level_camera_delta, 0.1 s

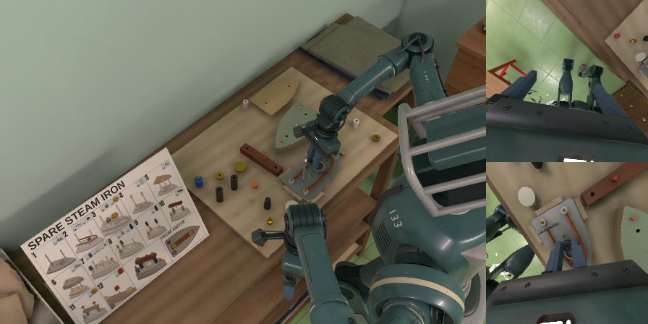R 207 1273 980, -18 98 -10, -51 0 86, 17. L 117 1095 543, 0 100 0, 30 0 95, 110. Base. Camera 1361, 0 79 61, 100 0 0

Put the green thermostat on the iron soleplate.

R498503496500500500497 L500500500
